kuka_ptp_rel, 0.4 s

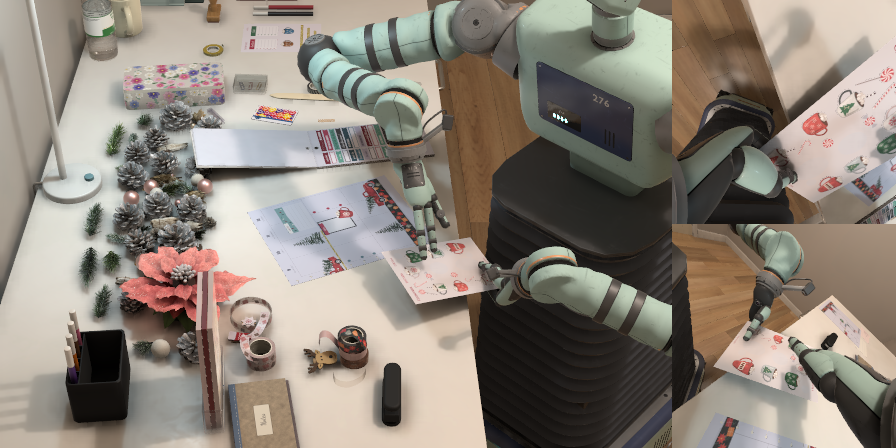R joints 52 64 -37 140 100 -96 58, 366 -139 95, -22 -10 -97, 61 76 -21, 23, tips 46 88 62, 22 118 85, 4 129 86. L joints 42 41 -48 122 -124 79 -63, 334 -24 33, -32 -94 -11, -1 -11 99, 0, tips 12 -35 103, 18 -40 105, 5 -43 105. Torso joints 152. Camera 1504 785 1300, -55 -54 -64, -71 71 0

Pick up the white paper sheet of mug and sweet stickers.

R: PTP_REL {A1 -29.80, A2 10.22, A3 24.17, A4 2.05, A5 1.84, A6 20.25, A7 -25.48}
R: GRIP(23.8)
R: SET_thumb({thumb_x 1.3, thumb_y -0.2, thumb_z -0.3})
L: PTP_REL {A1 12.90, A2 -7.57, A3 -6.94, A4 1.87, A5 -10.03, A6 11.45, A7 17.99}
SET_torso({t1 1.7})
